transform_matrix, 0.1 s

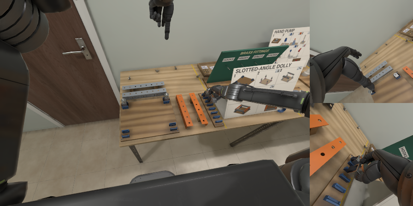R 510 -428 86, 7 -17 -98, 100 0 7, 22, tips 13 22 104, 20 56 105, 5 57 105, -8 33 50, -17 33 45. L 559 -110 461, 0 0 -100, -100 0 0, 81, tips 13 11 103, 20 -89 104, 5 -90 105, -9 -33 55, -18 -33 50. Base. Head -9 54. Camera 127 -14 643, 57 -9 -82, -15 -99 0
right matrix: 0.009 0.997 0.071 0.510 0.985 0.004 -0.172 -0.428 -0.172 0.071 -0.983 0.086; gripper: 0.022; thumb: 0.013 0.022 0.104; index: 0.020 0.056 0.105; middle: 0.005 0.057 0.105; ring: -0.008 0.033 0.050; little: -0.017 0.033 0.045
left matrix: 0.001 -1.000 -0.003 0.559 -1.000 -0.001 0.002 -0.110 -0.002 0.003 -1.000 0.461; gripper: 0.081; thumb: 0.013 0.011 0.103; index: 0.020 -0.089 0.104; middle: 0.005 -0.090 0.105; ring: -0.009 -0.033 0.055; little: -0.018 -0.033 0.050
base: 0.000 0.000 0.000
head: -0.150 0.950

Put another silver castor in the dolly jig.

right matrix: 0.008 0.998 0.070 0.506 0.985 0.004 -0.172 -0.412 -0.171 0.070 -0.983 0.132; gripper: 0.007; thumb: 0.014 0.038 0.099; index: 0.019 0.047 0.103; middle: 0.005 0.051 0.103; ring: -0.008 0.033 0.049; little: -0.017 0.033 0.044
left matrix: 0.001 -1.000 -0.001 0.558 -1.000 -0.001 0.001 -0.110 -0.001 0.001 -1.000 0.462; thumb: 0.013 0.010 0.103; little: -0.017 -0.033 0.050
